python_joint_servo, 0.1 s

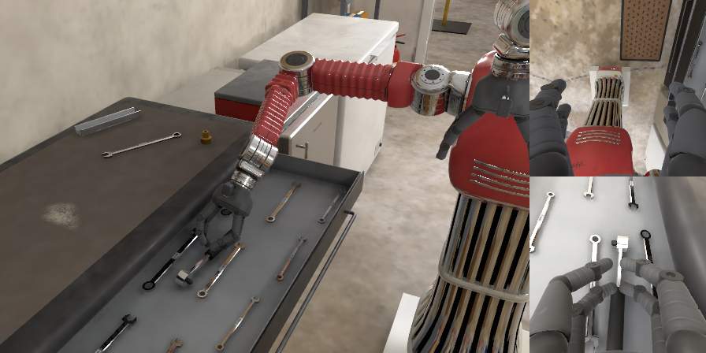R joints 72 92 -79 103 -126 34 -63, 563 -602 837, 72 -17 -67, 0 -97 24, 8, tips 18 -13 144, 18 11 144, -18 9 144, -18 -9 143. L joints 138 0 -97 69 -50 98 -20, 464 -83 1139, 0 0 -100, 0 -100 0, 126, tips 18 74 147, 18 -74 147, -18 -74 147, -18 74 147. Torso joints 321. Camera 1300 -103 1558, -77 -37 -52, -44 90 0
right.servo_j([1.253, 1.597, -1.384, 1.793, -2.202, 0.594, -1.107])
right.gripper.move(0.008)
right.move_thumb(0.018, -0.013, 0.144)
right.move_index(0.018, 0.011, 0.144)
right.move_middle(-0.018, 0.009, 0.144)
right.move_ring(-0.018, -0.009, 0.143)
left.servo_j([2.404, -0.008, -1.690, 1.201, -0.879, 1.712, -0.355])
left.gripper.move(0.126)
left.move_thumb(0.018, 0.074, 0.147)
left.move_index(0.018, -0.074, 0.147)
left.move_middle(-0.018, -0.074, 0.147)
left.move_ring(-0.018, 0.074, 0.147)
torso.move(0.321)

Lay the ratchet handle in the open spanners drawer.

right.servo_j([1.227, 1.585, -1.402, 1.758, -2.222, 0.549, -1.095])
right.gripper.move(0.000)
right.move_thumb(0.018, 0.008, 0.133)
right.move_index(0.018, -0.018, 0.126)
right.move_middle(-0.018, -0.019, 0.126)
right.move_ring(-0.018, 0.019, 0.126)
left.servo_j([2.404, -0.008, -1.691, 1.200, -0.879, 1.713, -0.355])
